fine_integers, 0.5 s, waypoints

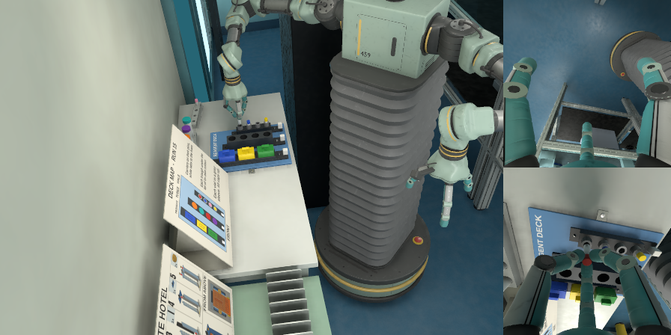R 316 -468 110, 0 0 -100, -44 90 0, 9, tips 0 -13 146, 11 6 146, -11 6 147. L 455 382 272, 0 0 -100, 0 -100 0, 142, tips 0 82 147, 71 -41 147, -71 -41 147. Base. Camera 1297 593 1136, -51 -53 -67, -65 75 -11
31632,-46755,11040,-7018,30585,65,903,0,-1261,14625,1079,601,14636,-1110,594,14693,45518,38153,27156,31413,0,-29,14210,0,8200,14657,7110,-4104,14653,-7107,-4105,14653,0,0,0

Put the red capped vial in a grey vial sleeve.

31613,-46833,9747,-7023,30580,63,0,0,-714,14358,377,230,14242,-389,179,14345,45522,38161,27151,31423,0,-49,14210,0,8202,14656,7111,-4104,14652,-7110,-4106,14652,12,-9,-1
